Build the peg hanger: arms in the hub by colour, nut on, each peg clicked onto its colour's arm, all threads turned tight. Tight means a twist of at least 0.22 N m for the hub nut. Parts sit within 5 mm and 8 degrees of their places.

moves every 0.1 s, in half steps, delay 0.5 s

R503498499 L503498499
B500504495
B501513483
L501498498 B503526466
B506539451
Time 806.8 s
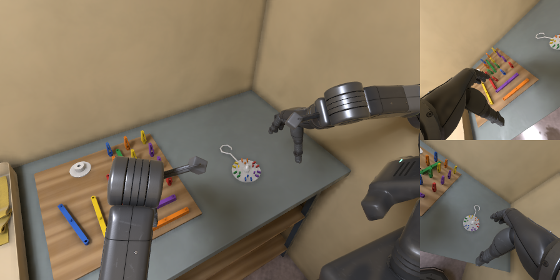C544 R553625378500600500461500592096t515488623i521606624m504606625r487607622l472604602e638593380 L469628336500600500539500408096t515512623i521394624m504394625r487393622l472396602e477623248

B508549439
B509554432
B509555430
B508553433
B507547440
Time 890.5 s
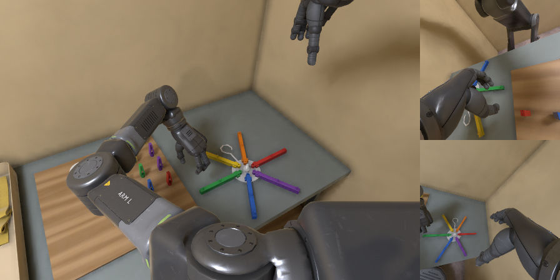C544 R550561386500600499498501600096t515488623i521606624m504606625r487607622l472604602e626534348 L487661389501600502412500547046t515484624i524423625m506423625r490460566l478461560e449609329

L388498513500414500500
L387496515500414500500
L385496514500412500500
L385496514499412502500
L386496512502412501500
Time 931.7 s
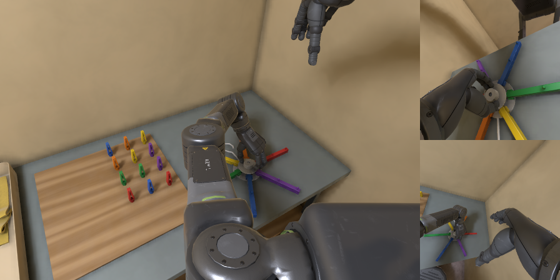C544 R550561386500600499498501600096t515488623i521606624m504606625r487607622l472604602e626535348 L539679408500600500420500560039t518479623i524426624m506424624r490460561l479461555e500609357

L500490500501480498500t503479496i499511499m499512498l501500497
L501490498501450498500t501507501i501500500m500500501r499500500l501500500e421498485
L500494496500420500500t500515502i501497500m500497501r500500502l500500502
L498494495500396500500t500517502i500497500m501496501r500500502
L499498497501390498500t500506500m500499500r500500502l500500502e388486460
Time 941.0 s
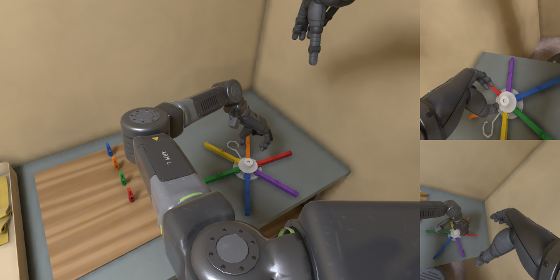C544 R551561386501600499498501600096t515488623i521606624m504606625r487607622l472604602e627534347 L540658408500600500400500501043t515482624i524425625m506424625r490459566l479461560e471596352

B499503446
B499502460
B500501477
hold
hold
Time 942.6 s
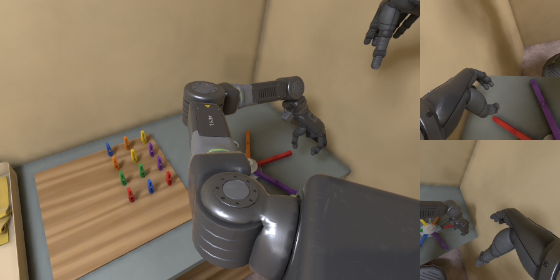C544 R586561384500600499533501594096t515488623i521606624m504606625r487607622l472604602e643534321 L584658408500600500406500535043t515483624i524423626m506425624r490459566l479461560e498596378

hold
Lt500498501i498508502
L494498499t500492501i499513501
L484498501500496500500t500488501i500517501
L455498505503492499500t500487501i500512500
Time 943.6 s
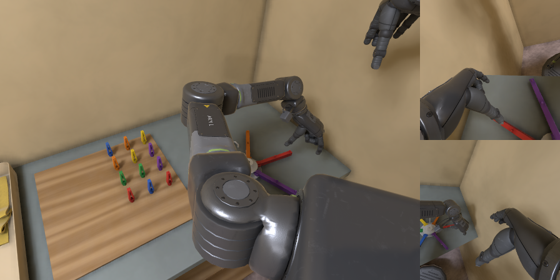C544 R586561384500600499533501594096t515488623i521606624m504606625r487607622l472604602e643534321 L582658408500600500406500534059t515506624i515408625m506457574r490459566l479461560e497596378

L340496528506472501500t500489500i500504500e395488437
L343496527504472500500t500489500i500502500e408486437
L343498527506472501500t500489500
L342498529506470501500t500498500i500505500
L340498530506470501500t500493499i501511498m500500498r500500498l500499498
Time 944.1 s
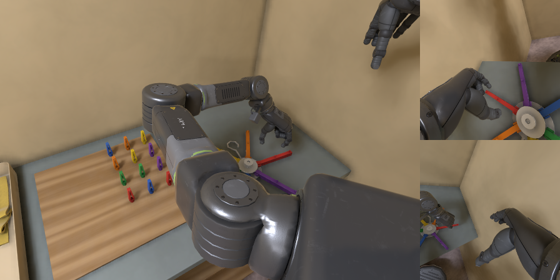C544 R586561384500600499533501595096t515488623i521606624m504606625r487607622l472604602e643534321 L556658413501600504402500517037t515494624i515426625m506457574r490459566l479461560e473594371

L340498528506470501500t500498500i500499500m500499500r500500501l500499500
L340498528505470503500i500496500m500500501r500500501e461488452
L343498527507470503500l500500501e469486463
L342496529507470503500
L342498529507470503500
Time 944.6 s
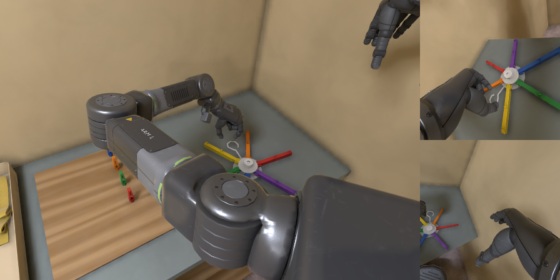C544 R586561384500600499533501594096t515488623i521606624m504606625r487607622l472604602e644535321 L517658421499600509400500493020t515479625i515431625m506457574r490459566l479461560e451592356

L345496528505472503500
L353498525505474503500
L375504520505478503500
L406512517505482503500
L447526510503488504500
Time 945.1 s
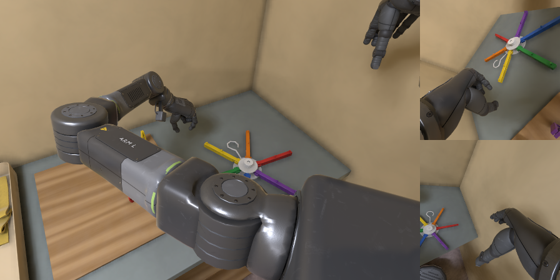C544 R586561384500600499533501594096t515488623i521606624m504606625r487607622l472604602e644535321 L478658429495599514405500469018t515477625i515430625m506457574r490459566l479460560e442589345

L471534504
L491528500
L499516497
hold
hold
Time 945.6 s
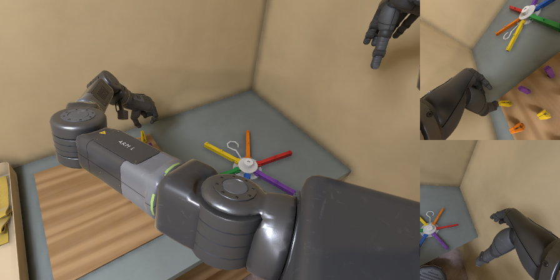C544 R586561384500600499533501594096t515488623i521606624m504606625r487607622l472604602e644535321 L445659435491598517413501450018t515477625i515430625m506457574r490459566l479460560e442591345

hold
hold
hold
L504496497
hold
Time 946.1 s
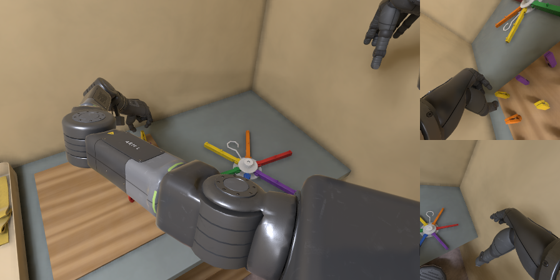C544 R586561384500600499533501594096t515488623i521606624m504606625r487607622l472604602e644535321 L441665436490598517415500448018t515477625i515430625m506457574r490459566l479460560e444594347

L504496497
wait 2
L505500498
L507506499
L509520500
L504532500t500496500i500502500
L503536499t500494500i500504500
L502532496t500494500e515514514
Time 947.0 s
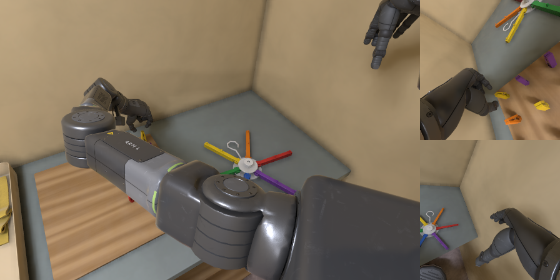C544 R586561384500600499533501594096t515488623i521606624m504606625r487607622l472604602e644535321 L441665436489598517415500448018t515477625i515430625m506457574r490459566l479460560e444594347

L502518496t500494500i500504500
Lt500495500i500504500
Lt500495500i500504500
Lt500495500i500504500
L502496496t500495500i500504500
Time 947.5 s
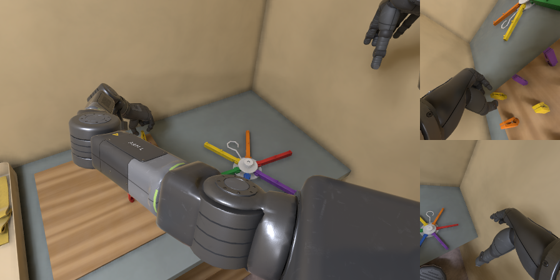C544 R586561384500600499533501594096t515488623i521606624m504606625r487607622l472604602e644535321 L442671437489598517415500448014t515474625i515432625m506457574r490459566l479460560e446597349

Lt500495500i500504500
Lt500498499i500501499
Lt501495498i501505498m500500499r500500499l500500499
Lt501490496i502509497m500500497r500500497l500500497
L504492497t501489496i502511497l501500497
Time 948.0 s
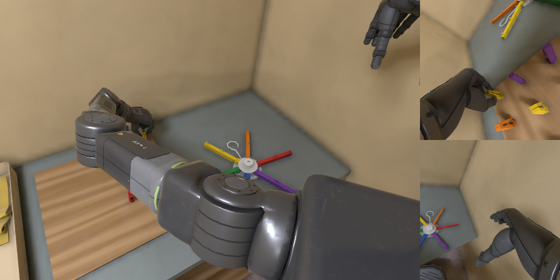C544 R586561384500600499533501594096t515488623i521606624m504606625r487607622l472604602e644535321 L442674436489598517415500448003t515466625i516438625m506457574r490459566l479460560e447598350

L504480497m500500497r500500497
L512468494500504500500m500500497r500500497l501499498
L528462493501512498500m500500497l500500498
L561466489499526497500m500500497r500500497l500500498
L598480485499542497500m500500497r500500497l500500498
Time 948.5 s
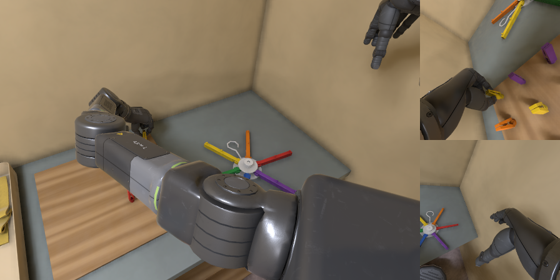C544 R586561384500600499533501594096t515488623i521606624m504606625r487607622l472604602e644535321 L442674436489598517415500448000t515463624i516439625m506457573r490459565l478460559e447598350

L634492479497556496500
L654498478498568495500m500500497r500499497l500499498e529506532
L668496478496572494500e543508545
L670496477495574496500m500500497l500499498e557512553
L669496476495574497500m500499498r499499499e569516559
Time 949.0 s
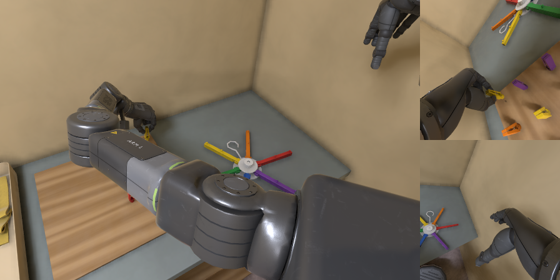C544 R586561384500600499533501594096t515488623i521606624m504606625r487607622l472604602e644535321 L447668436492598518411500454000t515463624i516440625m507456569r490460561l479460555e445595348

L661498477495572497500e583516564
L643496479495562497500e584514560
L612496483496548498500m500499499r500499499e574514549
L574496489498532499500e554508530
L541498493498518499500
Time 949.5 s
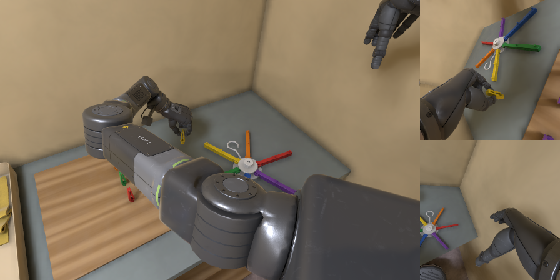C544 R586561384500600499533501594096t515488623i521606624m504606625r487607622l472604602e644535321 L484667431504599516400503507000t515463624i516440625m507456565r490459557l478459552e452596356

L516498494
hold
hold
hold
hold
